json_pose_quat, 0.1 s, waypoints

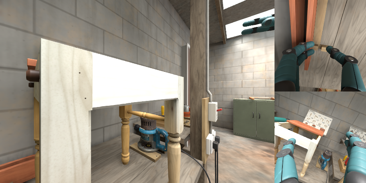R 458 -322 1267, 55 84 5, 76 -52 40, 126, tips 0 -75 146, 12 74 147, -12 74 146. L 464 631 824, 4 -3 -100, -61 -79 0, 30, tips 0 24 146, 12 -23 146, -12 -23 146. Base. Head -1 0. Camera 198 -1 1093, 100 -1 0, -1 -100 0
{"right": {"position": [0.458, -0.322, 1.267], "rotation": [0.206, -0.526, -0.447, -0.693], "gripper": 0.126, "thumb": [0.000, -0.075, 0.146], "index": [0.012, 0.074, 0.147], "middle": [-0.012, 0.074, 0.146]}, "left": {"position": [0.464, 0.631, 0.824], "rotation": [0.009, 0.946, -0.323, 0.024], "gripper": 0.030, "thumb": [0.000, 0.024, 0.146], "index": [0.012, -0.023, 0.146], "middle": [-0.012, -0.023, 0.146]}, "base": [0.000, 0.000, 0.000], "head": [-0.015, 0.000]}

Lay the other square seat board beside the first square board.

{"right": {"position": [0.459, -0.323, 1.267], "rotation": [0.205, -0.527, -0.448, -0.692], "thumb": [0.000, -0.074, 0.146], "index": [0.012, 0.074, 0.146]}, "left": {"middle": [-0.012, -0.023, 0.147]}, "base": [0.007, 0.029, -0.079], "head": [-0.009, 0.004]}
